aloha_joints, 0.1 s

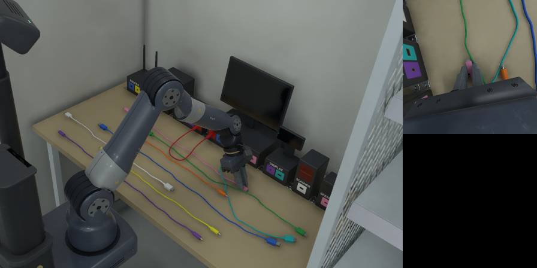R joints 13 44 81 -31 53 95, 536 -206 818, 0 -42 -91, -100 0 1, 14. Torso joints 401. Base. Camera -528 -834 1969, 62 48 -61, 66 -75 8
[0.231, 0.767, 1.416, -0.540, 0.931, 1.659, 0.12, 0.401, 0.000, 0.000, 0.000]

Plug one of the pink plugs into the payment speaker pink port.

[0.230, 0.736, 1.415, -0.532, 0.950, 1.641, 0.09, 0.401, 0.000, 0.000, 0.000]
